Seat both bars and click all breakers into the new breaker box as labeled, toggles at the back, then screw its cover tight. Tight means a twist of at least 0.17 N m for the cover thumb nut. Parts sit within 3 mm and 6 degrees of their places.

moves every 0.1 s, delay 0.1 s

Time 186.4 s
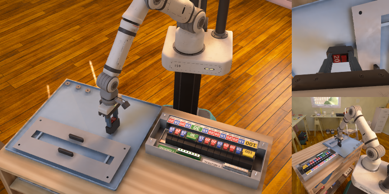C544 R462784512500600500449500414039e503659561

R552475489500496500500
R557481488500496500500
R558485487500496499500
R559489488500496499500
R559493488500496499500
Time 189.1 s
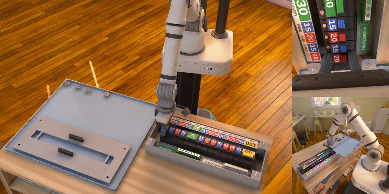C544 R518788501501600500460500408039e533653550

R500519500
R500519500
hold
hold
R499509500
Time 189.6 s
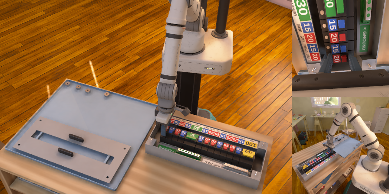C544 R519788501501600499460500408039e533654550

R499502500500500500513
R499500500
hold
hold
R500500501
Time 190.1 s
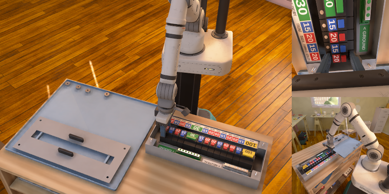C544 R518788500501600499460500408052e533653551

hold
R500499501
R499493500
R496484499
R486476498
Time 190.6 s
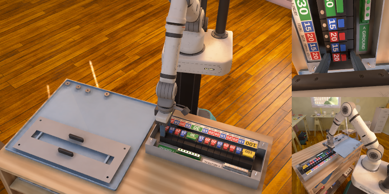C544 R518786501501600499460500408052e533653551

R474472497500500500540
R458477496500500500540
R447485494500500500540
R440495494501500500540
R439502494501500500536
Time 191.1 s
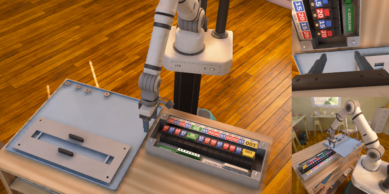C544 R499776498501600499460500408078e526650557

R439506494
R440508493
R440509493
R440510494
R440509494
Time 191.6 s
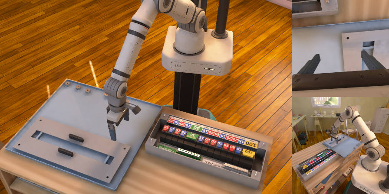C544 R468779495501600500460501408110e509661554

R440509494
R440509493
R441510494
R442509494
R445509494
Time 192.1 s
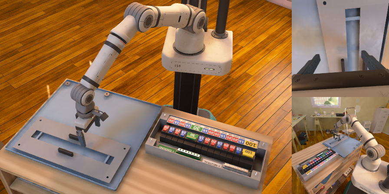C544 R437783491501600500460501408110e493680552

R453509495
R464510495
R478509497
R489509498
R496505499
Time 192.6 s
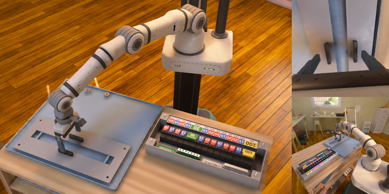C544 R418788489501600500460501408110e482706551

hold
hold
hold
R500506500
R500513500
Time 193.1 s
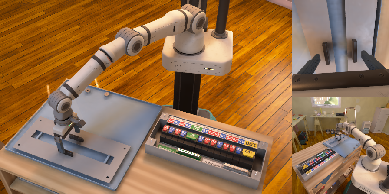C544 R417789489501600500460500408110e482708551

R500517500
R500515500
R500510500
R500507500500500501460
R500503500500500501460
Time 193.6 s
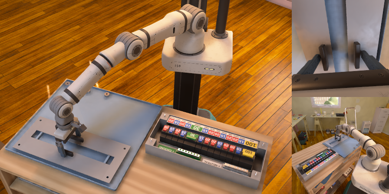C544 R417796489501600500460500408110e481713551

R501500500500500500460
R500499500500500500460
R500499500500500500490
R500499500500500500490
R500498500500500500490
R501491500
R504481500
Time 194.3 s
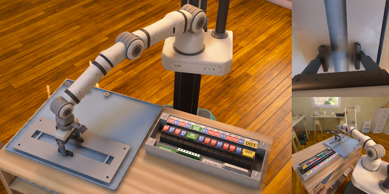C544 R417797489500600500460500408096e481713550

R514466499
R526453498
R542449498
R553459498
R560471498
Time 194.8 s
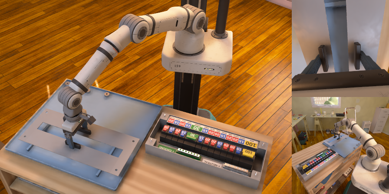C544 R430782488500600500460500408096e487692551

R562481497
R563485497
R563488497
R564491498
R563493497
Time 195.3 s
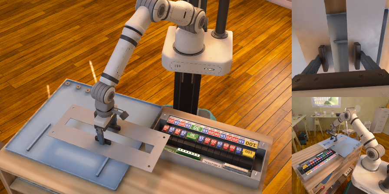C544 R462776487500600500460500409096e504669551

R563493497
R563493497
R564493498
R563493497
R563494497
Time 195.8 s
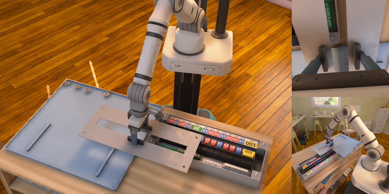C544 R495776485500600500460500409096e521658550

R563494497
R563494497
R563493497
R563494497
R563494497
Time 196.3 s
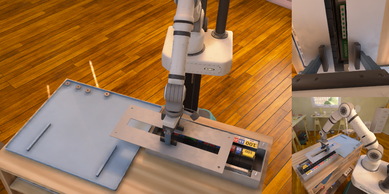C544 R527776484500600500460500409096e538653549

R562495497
R558496497
R549502498
R537507499
R521509499
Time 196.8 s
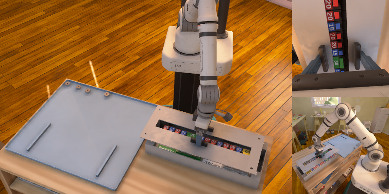C544 R556777483500600500460500408096e554653548

R509507499
R501502500
hold
hold
R500494500
hold
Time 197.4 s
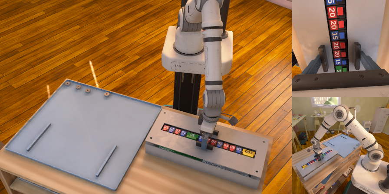C544 R560782482500600500460500408096e557656546

hold
hold
hold
R500494501
R500493502
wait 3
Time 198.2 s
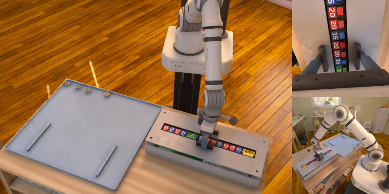C544 R560781483500600500460500408096e557655546

R500496501
R500498501
R500499501
R500499501
R500499501
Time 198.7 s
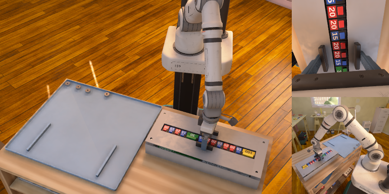C544 R560783482500600500460500408096e557656545

R500499501
R500500501
R500500501
R500500501
R500500501
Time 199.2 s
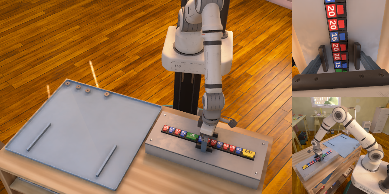C544 R560786483500600500460500408096e557658544

R500499501
R500498501
hold
hold
R500496500
R500499501500500500514
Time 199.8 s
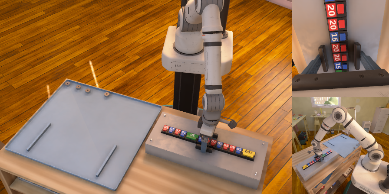C544 R560787483500600500460500408096e557658543

hold
hold
hold
hold
hold
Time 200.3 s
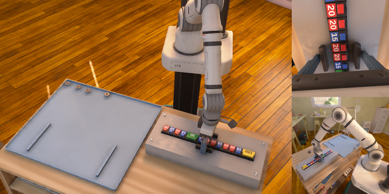C544 R560786483500600500460500408110e557658543

R500498500
R500491500
R500482500
R499474502
R495471504500500500460
R484478512500500500460
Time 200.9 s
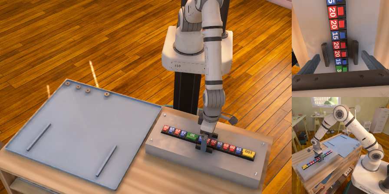C544 R560778483500600500460500408110e557653548

R471488521500500500460
R458497530500499500460
R451503536500499500460
R448506539500499500460
R447506538500499500460
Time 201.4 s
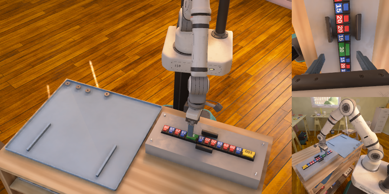C544 R544775494500600500461500408079e548646555

R447506538501499500468
R447506539
R447506539500499501500
R447506538
R447506538500499501500
